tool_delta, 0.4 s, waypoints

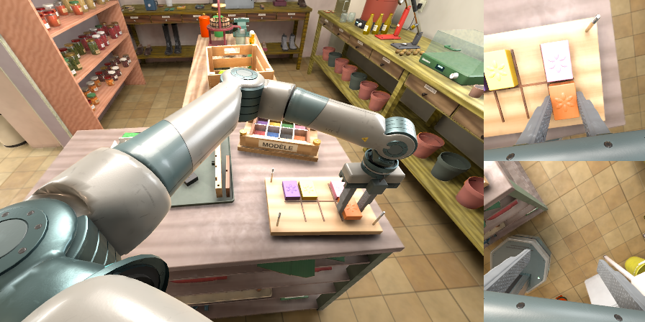R 524 396 17, 0 100 0, 83 0 -56, 128. L 316 539 348, 0 100 0, 100 0 0, 46. Base. Head 34 45. Camera 1426, 0 71 71, 100 0 0

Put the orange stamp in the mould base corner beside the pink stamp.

R500500500500500500500 L500499507500500500515 B500500500
